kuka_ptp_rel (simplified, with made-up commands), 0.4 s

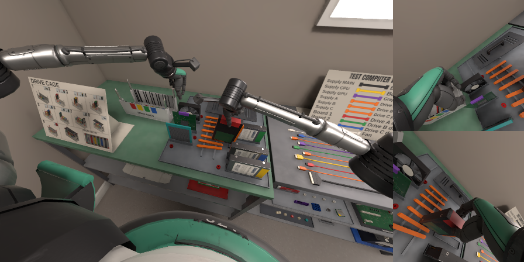R joints 72 21 -80 100 33 -93 69, 493 1 171, 1 -17 -98, 100 3 1, 20, tips 15 27 124, 24 62 126, 7 63 125, -10 43 56, -22 41 51. L joints 107 60 -109 110 63 -60 61, 529 223 233, 0 -1 -100, -100 -3 0, 8, tips 15 -30 124, 15 -63 125, 6 -44 74, -10 -40 66, -22 -39 60. Torso joints 361. Base. Head 17 49. Camera 88 22 564, 61 19 -77, 28 -96 -1

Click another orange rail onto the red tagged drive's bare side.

R: PTP_REL {A1 -2.38, A2 2.36, A3 0.66, A4 2.18, A5 -1.58, A6 2.93, A7 2.83}
R: GRIP(5.4)
L: PTP_REL {A1 0.02, A2 -0.03, A3 0.01, A4 0.06, A5 -0.03, A6 -0.07, A7 0.07}
L: GRIP(8.6)
